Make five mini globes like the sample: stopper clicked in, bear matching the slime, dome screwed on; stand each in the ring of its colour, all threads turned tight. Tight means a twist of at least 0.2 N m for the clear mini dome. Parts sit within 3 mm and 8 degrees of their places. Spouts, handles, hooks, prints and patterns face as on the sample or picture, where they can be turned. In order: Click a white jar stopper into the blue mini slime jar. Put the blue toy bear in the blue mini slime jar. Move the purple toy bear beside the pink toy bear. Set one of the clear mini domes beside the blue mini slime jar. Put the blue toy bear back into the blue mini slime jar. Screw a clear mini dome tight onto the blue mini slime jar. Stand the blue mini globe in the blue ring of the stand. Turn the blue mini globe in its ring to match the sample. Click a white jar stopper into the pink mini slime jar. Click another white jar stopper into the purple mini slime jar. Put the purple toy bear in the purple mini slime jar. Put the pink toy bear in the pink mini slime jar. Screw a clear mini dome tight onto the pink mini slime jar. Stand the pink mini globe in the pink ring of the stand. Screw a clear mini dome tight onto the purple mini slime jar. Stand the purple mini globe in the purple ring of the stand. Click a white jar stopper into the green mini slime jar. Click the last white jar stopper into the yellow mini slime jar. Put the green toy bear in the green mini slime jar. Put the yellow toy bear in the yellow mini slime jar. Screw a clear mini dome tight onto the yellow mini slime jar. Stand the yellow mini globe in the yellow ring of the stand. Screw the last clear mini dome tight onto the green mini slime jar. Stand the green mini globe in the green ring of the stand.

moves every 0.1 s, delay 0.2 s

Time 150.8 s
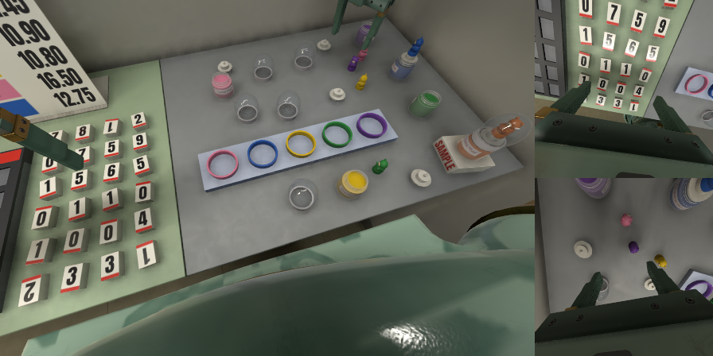C567 R550578378500600499578500437077e590522317 L421560276500600501596499529110e367530233

R474497502500454500500
R474501502500453500500
R474502502501453501500e479506507
R475504502501455501500
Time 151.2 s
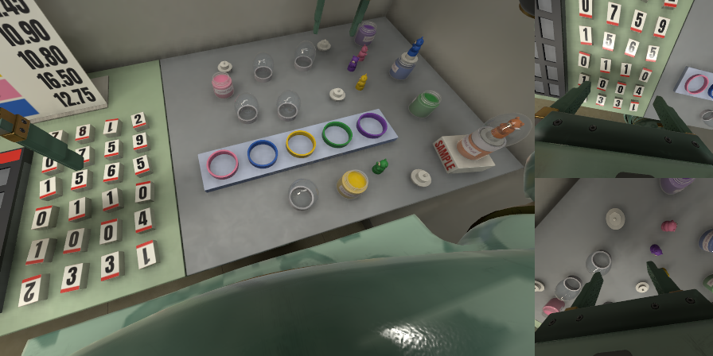C567 R539576379500600499600500499077e582524321 L421560276500600501596499529110e367530233

R477505502501459500500
R482506501500469500500
R489504501500479500500
R495501500501490500500
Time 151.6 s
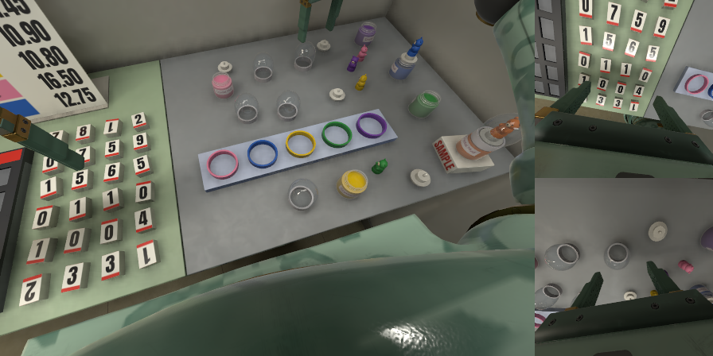C567 R528578380500600499581501559077e573528323 L421560276500600501596499529110e367530233

R498500499501497500500
hold
R501500500
R501502500
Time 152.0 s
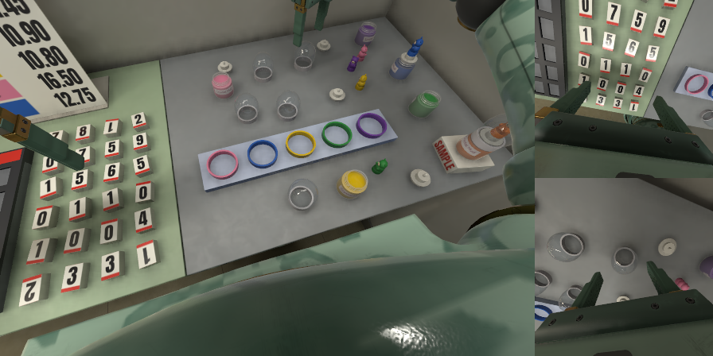C567 R525579380500600499568501574077e570529324 L421560276500600501596499529110e367530233

R501513500
R500525500
R500530500
R500527499
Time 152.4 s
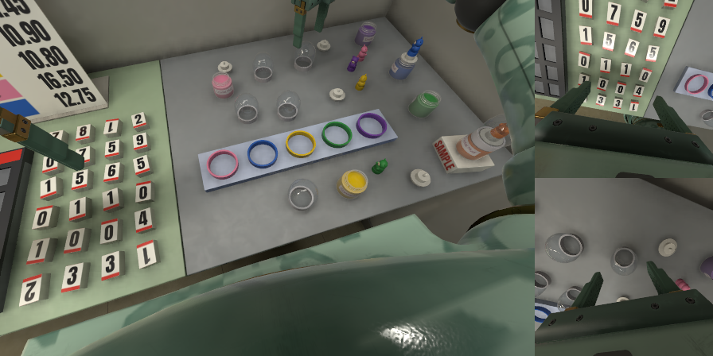C567 R525581380500600499568501574077e570531324 L421560276501600501596499529110e367530233

R500519499
R500512499
R500506500
hold
